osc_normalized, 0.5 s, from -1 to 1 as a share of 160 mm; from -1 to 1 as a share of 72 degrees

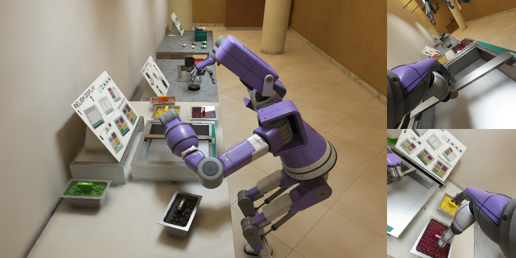R 379 -302 279, 0 0 -100, 100 0 0, 96, tips 15 -12 123, 24 105 124, 6 106 125, -10 40 66. L 495 -11 112, 0 -22 -98, 0 98 -22, 17, tips 16 -31 124, 24 -62 126, 7 -63 125, -11 -43 56. Base. Camera 369 1159 817, 4 -87 -49, -100 -4 0

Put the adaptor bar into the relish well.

[0.000, 0.000, 0.000, 0.000, 0.000, 0.000, -1.00, 0.000, 0.000, 0.000, 0.000, 0.000, 0.000, 0.000, 0.000, 0.000, 0.000, 0.000, 0.000, 0.001, 0.000, -0.068, 0.003, 0.006, 0.000, 0.96, 0.000, 0.000, 0.000, 0.000, 0.000, 0.000, 0.000, 0.000, 0.000, 0.000, 0.000, 0.000, 0.000, 0.000, 0.000]
